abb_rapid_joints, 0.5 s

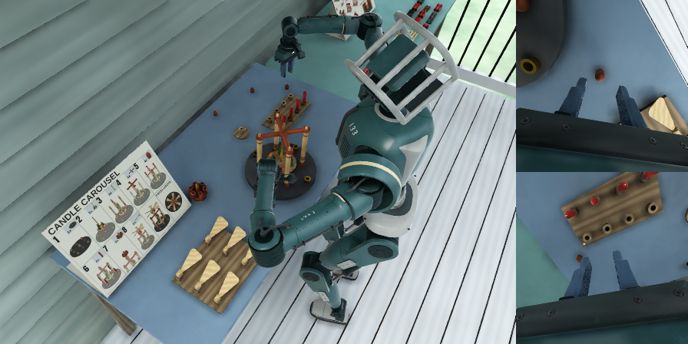R joints 107 71 -106 95 95 -89 48, 448 -421 182, 0 0 -100, 43 90 0, 34. L joints 83 52 -100 127 -103 80 -83, 341 180 70, -1 0 -100, -36 93 0, 46. Torso joints 408. Base. Camera 120 934 1249, 20 -59 -78, -95 -32 0
T_ROB_R: MoveAbsJ [107.0,71.5,-106.3,94.8,95.3,-89.4,48.1], vmax, fine, tool0;
T_ROB_R: g_MoveTo 33.7;
T_ROB_L: MoveAbsJ [82.8,52.2,-100.1,127.1,-102.9,80.5,-82.6], vmax, fine, tool0;
T_ROB_L: g_MoveTo 45.7;
Set_torso [407.7];
Set_base [0.0,0.0,0.0];

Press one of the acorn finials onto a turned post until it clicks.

T_ROB_R: MoveAbsJ [107.1,71.7,-106.3,95.0,95.2,-89.5,48.3], vmax, fine, tool0;
T_ROB_L: MoveAbsJ [82.0,51.4,-100.3,126.4,-103.8,79.7,-81.9], vmax, fine, tool0;
Set_base [0.0,0.1,0.0];
